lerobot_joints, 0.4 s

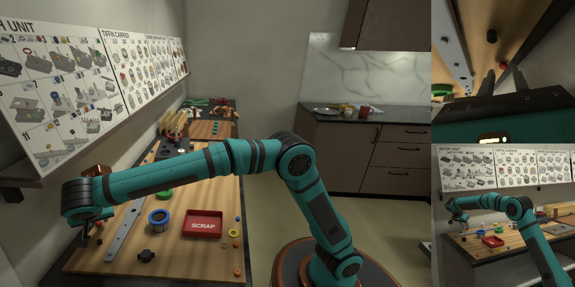R joints -15 28 73 -35 74 87, 957 113 50, 26 -51 -82, 89 46 0, 36. Camera 574 646 579, 1 -91 -42, -100 -2 2
{"j1.pos": -15.1, "j2.pos": 27.7, "j3.pos": 72.8, "j4.pos": -35.5, "j5.pos": 74.2, "j6.pos": 86.5, "grip.pos": 33}

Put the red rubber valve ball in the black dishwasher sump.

{"j1.pos": -15.0, "j2.pos": 28.2, "j3.pos": 72.2, "j4.pos": -35.1, "j5.pos": 74.1, "j6.pos": 86.3, "grip.pos": 33}
